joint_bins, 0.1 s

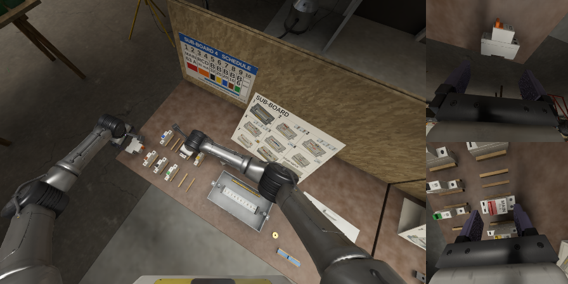R joints 40 0 -73 66 37 -57 4, 493 127 115, 22 35 -91, 85 -52 0, 60. L joints 35 44 -53 69 47 -72 -93, 533 433 118, 7 16 -98, -91 41 0, 94. Torso joints 648. Base. Head 0 69. Camera 216 0 891, 36 0 -93, 0 -100 0

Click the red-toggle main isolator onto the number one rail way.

126 125 128 120 128 133 125 163 128 128 128 128 128 128 128 255 128 128 128 128 128 128
